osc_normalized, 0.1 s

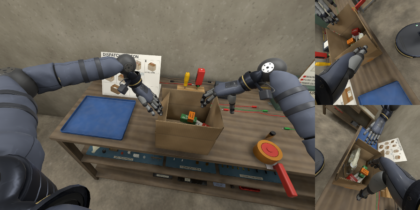R 593 -37 266, 0 0 -100, -7 100 0, 96, tips 15 -12 123, 21 106 124, 4 106 125, -13 107 122, -27 101 104. L 491 282 221, -11 32 -94, -31 89 34, 28, tips 55 -104 74, 27 -144 97, 4 -149 106, -18 -145 98, -40 -123 85. Base. Head 23 46. Camera 123 34 694, 64 28 -71, 40 -92 0

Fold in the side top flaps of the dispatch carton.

[-0.058, 0.023, -0.085, -0.001, -0.001, 0.085, -1.00, 0.000, 0.000, 0.000, 0.000, 0.000, 0.000, 0.000, 0.000, 0.000, 0.000, 0.000, 0.000, 0.000, 0.000, 0.000, 0.004, -0.019, -0.048, -0.022, -0.021, 0.010, 0.38, 0.000, 0.000, 0.000, 0.000, 0.000, 0.000, 0.002, -0.012, -0.013, 0.000, 0.000, 0.000, 0.000, 0.000, 0.000, 0.000, 0.000, 0.000, 0.000, 0.000]
